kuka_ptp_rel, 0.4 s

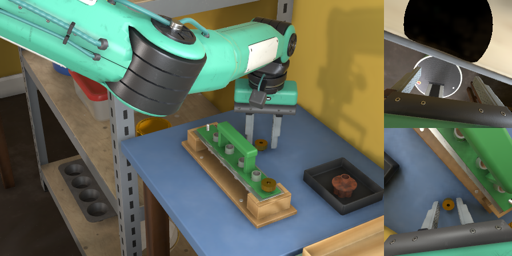R joints 54 41 -71 67 -112 74 -22, 663 -369 22, 1 1 -100, -72 69 0, 35. L joints 40 7 -64 108 43 -115 78, 421 -51 157, 0 0 -100, 0 -100 0, 110. Torso joints 721. Base. Camera -30 -1025 666, 52 65 -55, 78 -62 0

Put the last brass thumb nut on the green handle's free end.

R: PTP_REL {A1 0.00, A2 -0.34, A3 -0.32, A4 -0.31, A5 -0.59, A6 -0.03, A7 0.30}
